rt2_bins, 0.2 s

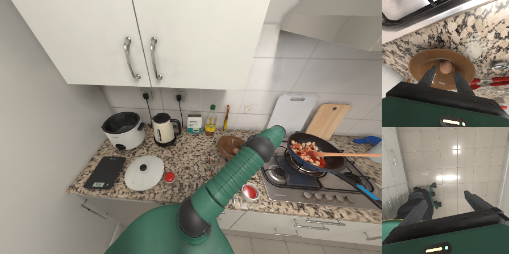R 344 -465 328, 0 0 -100, 0 -100 0, 110. L 431 598 72, -40 30 -87, -65 -76 3, 54. Base. Head 85 42. Camera 41 83 768, 6 74 -67, 100 -9 0

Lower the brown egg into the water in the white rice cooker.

0 128 128 128 128 128 128 0 126 129 125 123 134 125 129 128 128 128 128 128
